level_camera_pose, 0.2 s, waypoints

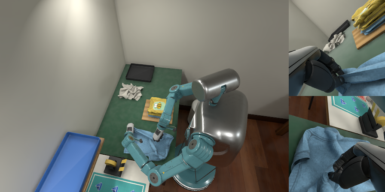R 57 1149 491, 18 97 14, -76 23 -61, 0, tips 15 42 122, 21 55 125, 4 52 123. L -158 1160 580, -2 94 33, 7 33 -94, 0, tips 16 -42 123, 22 -55 125, 4 -55 124. Base. Camera 1195, -4 78 62, 100 5 0
R514787373518597514424523439000t500500500i500500500m500500500 L461790395498594533507533406000t500500500i500500500m500500500 B500500500

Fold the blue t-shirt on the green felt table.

R514789372518597514424523439000t502513494i499488495m500499499 L460791395498594533507533406000t501486494i498510496m500502499
